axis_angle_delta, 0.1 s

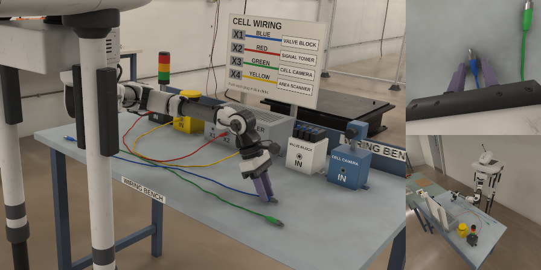R 600 -323 16, 2 -44 -90, -100 -4 0, 32. Base. Camera -467 -768 584, 80 50 -33, 55 -84 5

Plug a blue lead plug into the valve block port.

position: 0.0 0.0 0.0; gripper: 0.3
base: 0.0 0.0 0.0
